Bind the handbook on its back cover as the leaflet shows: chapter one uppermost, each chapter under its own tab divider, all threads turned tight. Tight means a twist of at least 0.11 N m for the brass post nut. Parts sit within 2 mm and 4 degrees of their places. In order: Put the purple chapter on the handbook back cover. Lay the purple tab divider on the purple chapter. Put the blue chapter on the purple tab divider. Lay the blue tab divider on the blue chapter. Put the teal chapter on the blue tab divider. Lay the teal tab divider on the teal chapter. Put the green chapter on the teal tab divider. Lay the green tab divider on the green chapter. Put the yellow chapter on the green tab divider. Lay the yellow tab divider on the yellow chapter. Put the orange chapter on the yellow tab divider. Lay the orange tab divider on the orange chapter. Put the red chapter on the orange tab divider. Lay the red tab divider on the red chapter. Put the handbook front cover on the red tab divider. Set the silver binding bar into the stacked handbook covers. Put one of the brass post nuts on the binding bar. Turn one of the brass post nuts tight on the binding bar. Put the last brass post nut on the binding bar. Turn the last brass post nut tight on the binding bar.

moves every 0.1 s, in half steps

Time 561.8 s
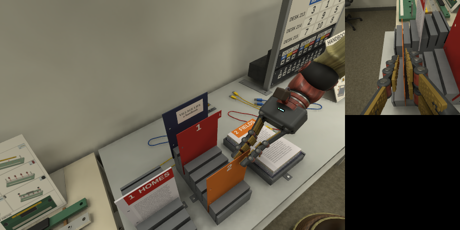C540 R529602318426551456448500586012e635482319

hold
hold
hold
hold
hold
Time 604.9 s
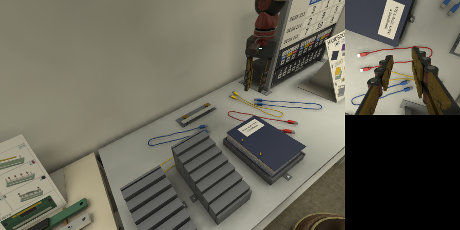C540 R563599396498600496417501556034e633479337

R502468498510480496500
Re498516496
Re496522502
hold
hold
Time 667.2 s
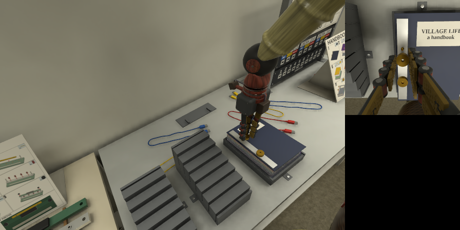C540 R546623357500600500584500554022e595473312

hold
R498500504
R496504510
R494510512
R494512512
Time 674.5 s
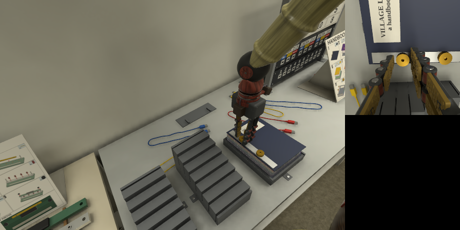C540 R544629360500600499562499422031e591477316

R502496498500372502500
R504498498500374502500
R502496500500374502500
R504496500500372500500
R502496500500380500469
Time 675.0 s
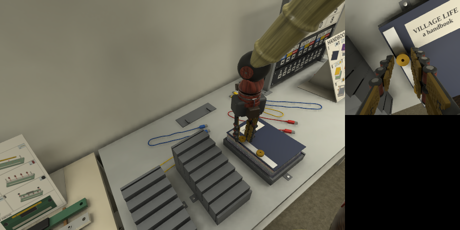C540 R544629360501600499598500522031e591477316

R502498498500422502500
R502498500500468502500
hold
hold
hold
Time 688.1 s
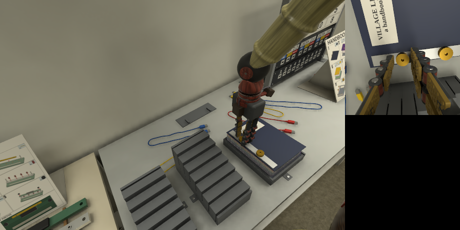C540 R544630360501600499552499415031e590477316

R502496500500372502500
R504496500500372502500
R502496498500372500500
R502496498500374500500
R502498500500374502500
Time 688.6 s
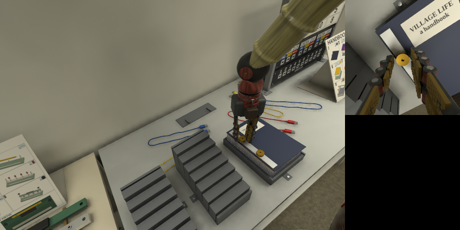C540 R544629360501600499599499510031e590477316

R504498500500382502469
R504496500500422502500
R502496498500468500500
R502496498500494500500
hold
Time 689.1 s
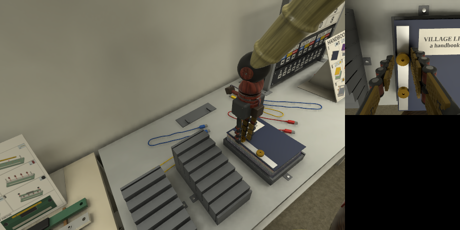C540 R544629360501600499585500553028e590477316

hold
hold
hold
hold
hold
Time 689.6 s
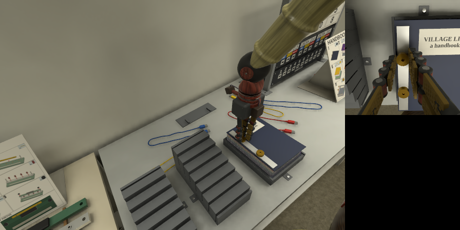C540 R544629360500600499585500553022e591477316

hold
hold
R504498500500550500500
R504500500500600500500
R504500500500626500500
R504502500500626498500
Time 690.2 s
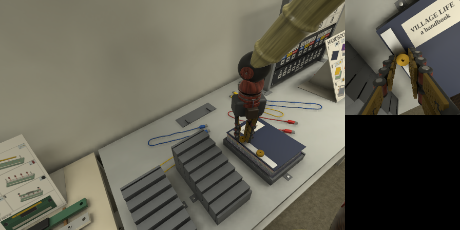C540 R544629360500600499599500490022e591477316

R504502500500626498500
R504502500500628498500
R504502498500628498500
R502502498500628498500
R502502498500626498500
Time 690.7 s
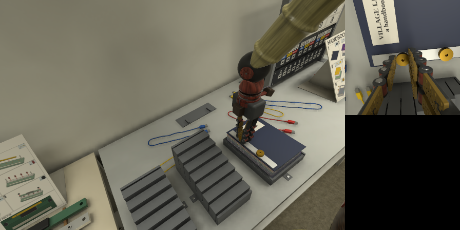C540 R544629360500600499544499410022e590477316

R502502498498626500500
R502502498498628500500
R502502498500628500500
R502502498500626500500
R502502498500626500500
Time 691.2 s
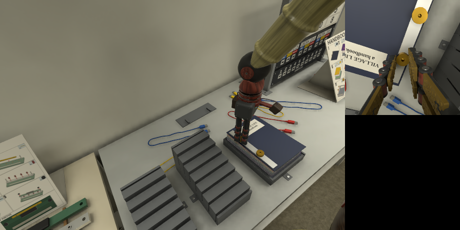C540 R545630360500600499431500428022e590477316

R500502498500628500500
R500502498500628500500
R500502500500628500500
R500502500500628500500
R500502500500628500500
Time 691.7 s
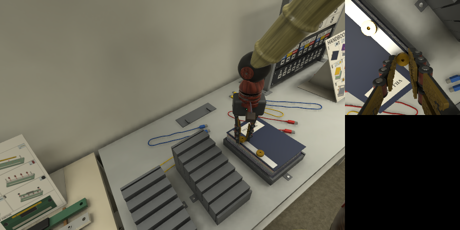C540 R545630360500600499405501531022e590477317

R500502500500626500500
R500502500500626500500
R500502500502626500500
R500502500502628500500
R502502500502628500500
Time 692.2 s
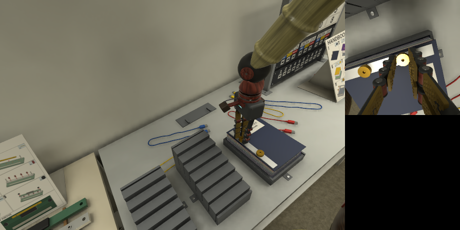C540 R544630360500600499486501599022e590477316

R502502502500628500500
R502502502500618500510
R502502500502578500509
R502502500502532500500
hold
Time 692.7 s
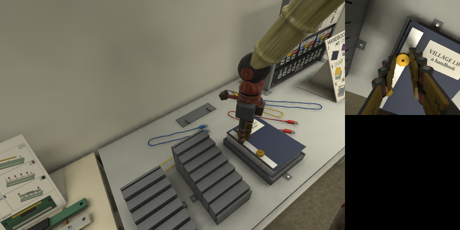C540 R544630360500600499552501585027e590477317

hold
hold
hold
hold
hold
hold
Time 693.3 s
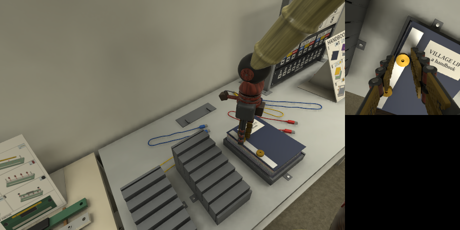C540 R544630360500600500552500586031e590477316

R502496500500452500500
R502494500500402500500
R502494500500376502500
R504494500500376502500
R504496500500376500500
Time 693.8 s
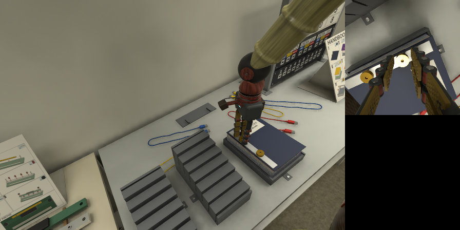C540 R544630360500600500479500598031e590476316

R504496500500374500500
R502496500498374500500
R502496500498374502500
R502496500500376502500
R504496498500376502500
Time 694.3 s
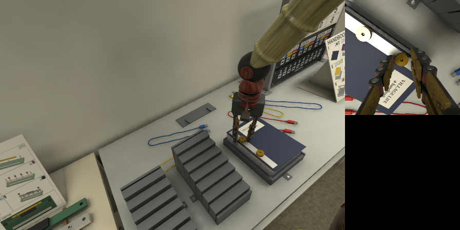C540 R544630360500600499403500525031e591477316

R504496498500374502500
R502498500500374500500
R502498500500376500500
R502498500500376502500
R504496500500374502500
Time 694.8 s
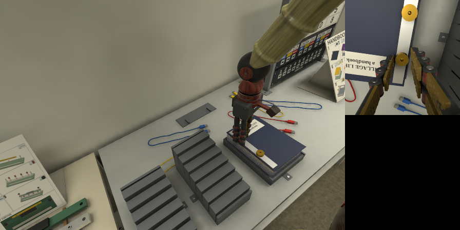C540 R544630360500600499433499425031e590477316

R504496500500382502469
R502496500500424500500
R502498500500470500500
hold
hold
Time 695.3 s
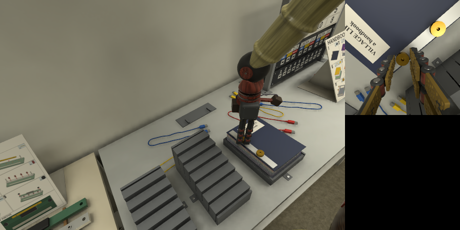C540 R544630360500600499483499401024e590477317

hold
hold
hold
hold
hold
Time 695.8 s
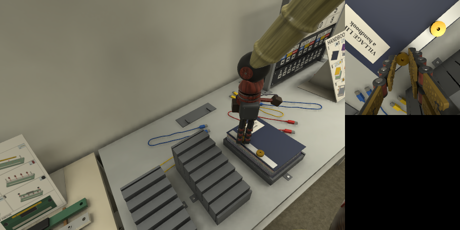C540 R544630360500600499483499401022e590477317

R504496498500542500500
R504498498500586500500
R504498498500608500500
R504500498500610498500
R502500498500612498500
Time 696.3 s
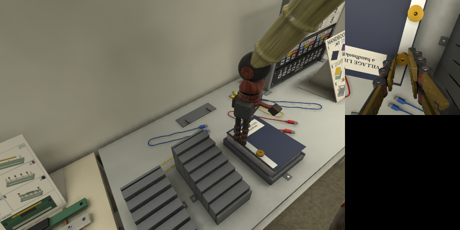C540 R544630360500600499426499433022e591477317

R502500498500612498500
R502500498500610500500
R502500498500610500500
R502500498500610500500
R502500498500612500500
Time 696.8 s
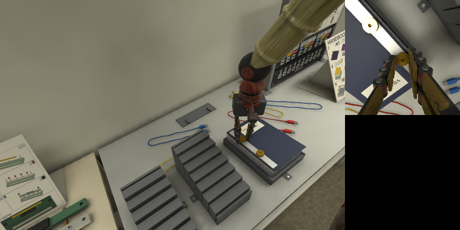C540 R545630360500600499403500523022e590477317

R500500498500612500500
R500500498500612500500
R500500500500612500500
R500500502500608500500
R502498502500584500500
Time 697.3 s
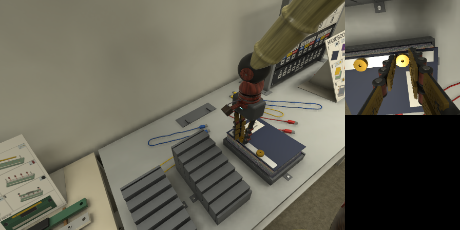C540 R544630360500600499463501593023e590477317

R504498500500556500500
R502498500502528502500
hold
R500498502500502500500
hold
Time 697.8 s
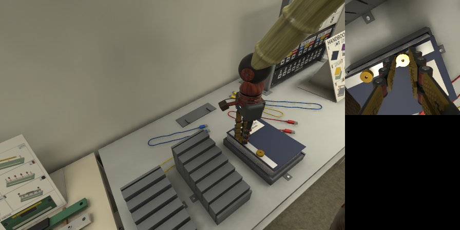C540 R545630360500600499488501599022e590477317

hold
hold
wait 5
R502498502500520500500
R502498502500536500500
R502498502502532500500
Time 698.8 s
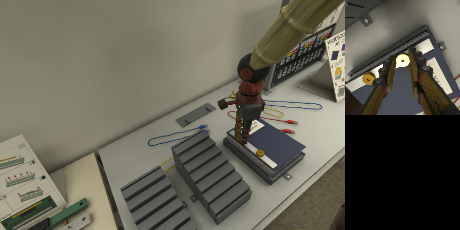C540 R544630360501600499500501600022e590477317

hold
hold
hold
R502496502500528502500
R502496502500550500500
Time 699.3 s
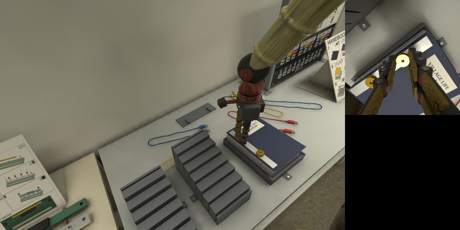C540 R544630360500600499512501599022e590477317

R502496500500542500500
R504496500
hold
hold
R504496500500528500500
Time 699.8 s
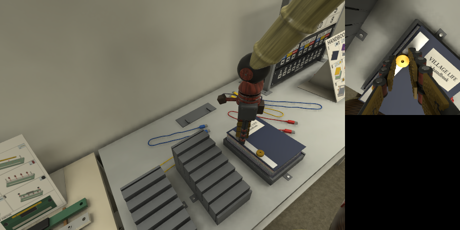C540 R544630360500600499529501596022e590477317

R504496500500548500500
R504496498500540500500
R502498500502518500500
hold
R502496502500502500500
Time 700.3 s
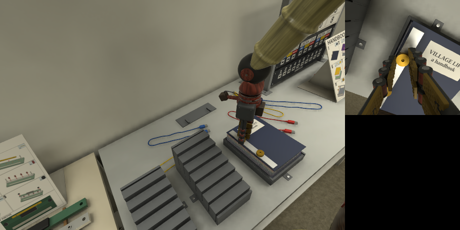C540 R544630360500600499550500586022e590477317

hold
hold
R502496502502500500523
hold
hold
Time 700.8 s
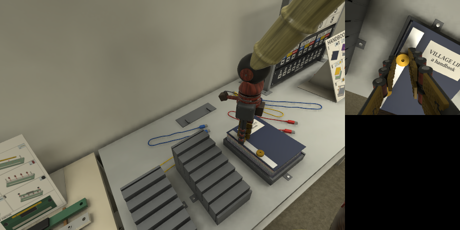C540 R544630360501600499551500586022e590477317

hold
hold
hold
R502498498
hold
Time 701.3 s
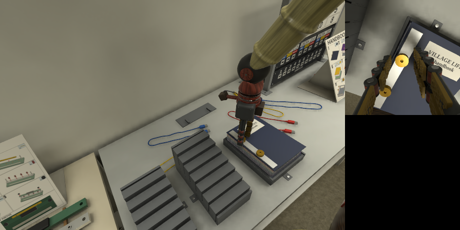C540 R544630360501600500551500586041e590477317

hold
hold
R504486500
R504466500
R502444500
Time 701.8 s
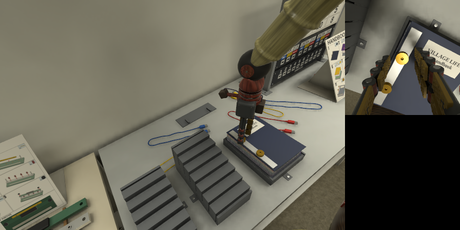C540 R544627360500600500551500586045e591475315

R502430498
R502426498
R502428500498500500500
R502438500
R502446502
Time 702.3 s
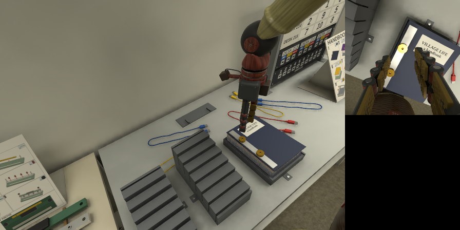C540 R544611360500600500551500586045e598467309

R504464500
R502480500
hold
hold
hold
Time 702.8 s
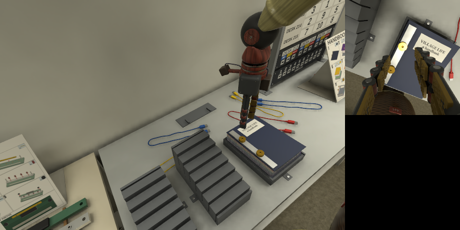C540 R544607360500600499551500586045e600466307

hold
hold
hold
hold
hold
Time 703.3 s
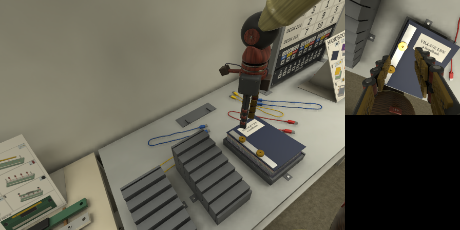C540 R544607360500600499551501586045e600466307

hold
hold
hold
hold
hold
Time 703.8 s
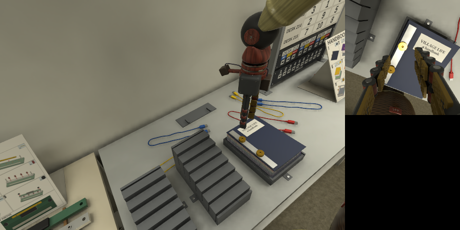C540 R544607360500600499551501586045e600466307

done
